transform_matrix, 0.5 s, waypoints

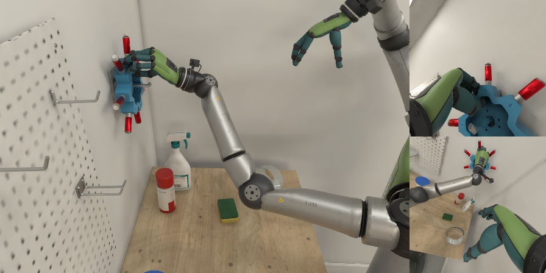R 391 0 579, 0 0 -100, 91 42 0, 96, tips 15 -12 123, 21 106 124, 4 106 125, -13 107 122, -28 104 102. L 797 337 580, 78 59 -19, 0 -31 -95, 16, tips 15 -26 124, 21 -55 125, 5 -58 125, -12 -69 122, -27 -60 109. Camera 131 860 888, 51 -66 -55, -79 -61 -1
right matrix: -0.417 0.909 0.000 0.391 0.909 0.417 0.001 0.000 0.001 0.000 -1.000 0.579; gripper: 0.096; thumb: 0.015 -0.012 0.123; index: 0.021 0.106 0.124; middle: 0.004 0.106 0.125; ring: -0.013 0.107 0.122; little: -0.028 0.104 0.102
left matrix: 0.620 0.000 0.785 0.797 -0.747 -0.309 0.589 0.337 0.242 -0.951 -0.192 0.580; gripper: 0.016; thumb: 0.015 -0.026 0.124; index: 0.021 -0.055 0.125; middle: 0.005 -0.058 0.125; ring: -0.012 -0.069 0.122; little: -0.027 -0.060 0.109

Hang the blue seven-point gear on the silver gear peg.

right matrix: -0.417 0.909 0.000 0.391 0.909 0.417 0.001 0.000 0.001 0.001 -1.000 0.579
left matrix: 0.618 0.001 0.786 0.799 -0.747 -0.308 0.589 0.339 0.243 -0.951 -0.189 0.578; gripper: 0.001; thumb: 0.014 -0.035 0.122; index: 0.021 -0.052 0.124; middle: 0.005 -0.057 0.124; ring: -0.012 -0.068 0.122; little: -0.027 -0.059 0.109
